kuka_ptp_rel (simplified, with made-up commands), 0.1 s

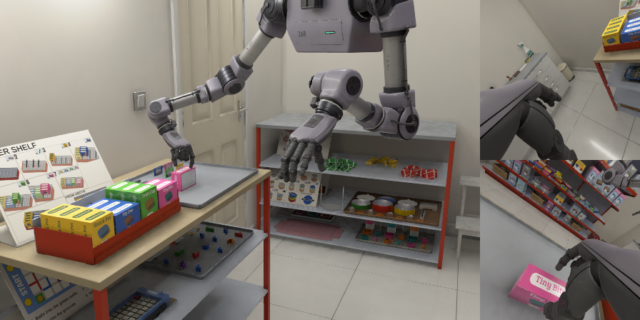R joints 7 41 60 70 -100 -134, 289 -529 100, 0 0 -100, -38 92 0, 37, tips 15 11 124, 24 82 126, 5 43 74, -11 40 66, -27 38 59. L joints -13 3 133 2 -82 2, 380 280 268, 0 0 -100, -100 0 0, 96, tips 15 12 123, 26 -105 124, 5 -106 125, -16 -106 122, -40 -102 103. Torso joints 737. Base. Camera 1080 1046 558, -54 -80 -25, -83 56 -1

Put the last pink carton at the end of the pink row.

R: PTP_REL {A1 1.77, A2 -1.13, A3 -3.26, A4 -2.11, A5 0.41, A6 -1.69}
R: GRIP(35.3)
R: SET_thumb({thumb_x -0.1, thumb_y 1.4, thumb_z 0.0})
R: SET_index({index_x 0.4, index_y -2.2, index_z 0.0})
